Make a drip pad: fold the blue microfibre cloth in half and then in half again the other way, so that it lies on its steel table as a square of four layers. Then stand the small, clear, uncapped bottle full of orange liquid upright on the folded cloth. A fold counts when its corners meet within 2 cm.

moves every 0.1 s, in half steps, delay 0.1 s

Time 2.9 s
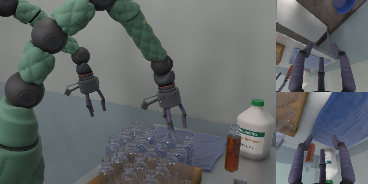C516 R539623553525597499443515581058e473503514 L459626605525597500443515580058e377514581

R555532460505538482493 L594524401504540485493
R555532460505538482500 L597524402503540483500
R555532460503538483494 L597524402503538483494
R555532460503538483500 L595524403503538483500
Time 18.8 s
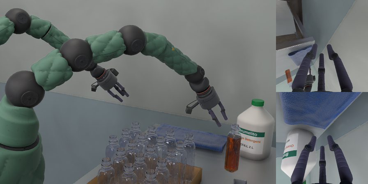C516 R589630598551585516447515584037e494539541 L482622655560573532475479595032e382531597

R499500478495458504500 L383464566486496522500
R501502478496456506500 L381464566486496522500
R499502478496456506500 L381466568486494522500
R499500478496456506500 L381466568486494524500
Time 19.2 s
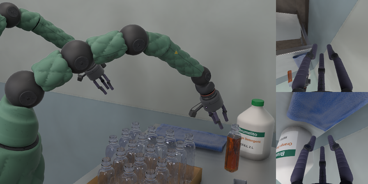C516 R589631594543587526428515568040e496539536 L462616666550582527475484596032e371526601

R499500478498456505503 L386466564486494524500
R499502478498456505500 L402468555489496520500
R502500479497456503500 L423476543491496515500
R498500481497460503500 L452486526495498509500
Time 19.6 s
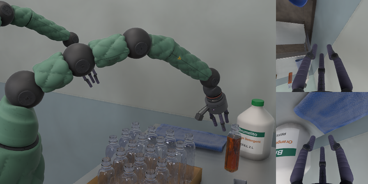C516 R590632591531589535411513545043e500542532 L443611677538590521474488596032e362525605

R498500481497464503500
R497500484497468503500 L490496502499500503500
R498500486497472503500
R498498490499482503500
